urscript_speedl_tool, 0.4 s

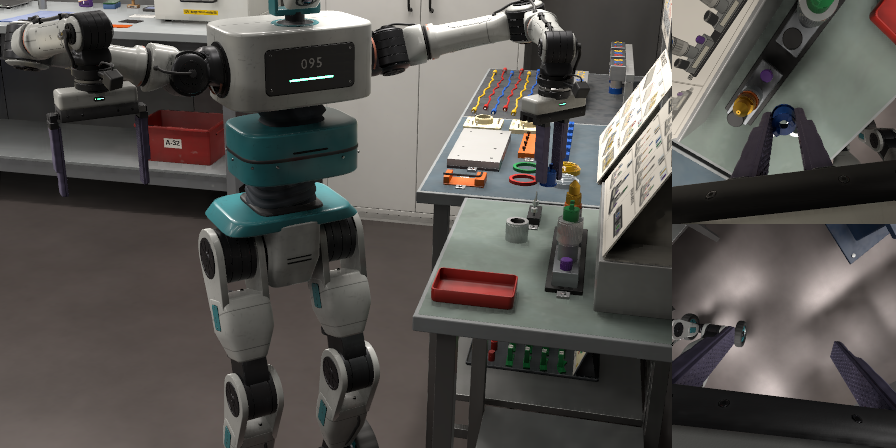R -401 525 1524, 0 100 0, -89 0 -45, 128. L 426 609 1796, 1 100 1, -87 1 -50, 29. Base. Camera 771, 0 37 93, 100 1 0

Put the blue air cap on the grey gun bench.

speedl(in_tool([0.000, 0.000, 0.000, 0.00, 0.00, 0.00]), a=5) # right
rq_move(0) # right
speedl(in_tool([-0.024, 0.116, 0.179, -0.01, 0.01, 0.65]), a=5) # left
rq_move(255) # left
set_base([0.000, 0.000, 0.000])
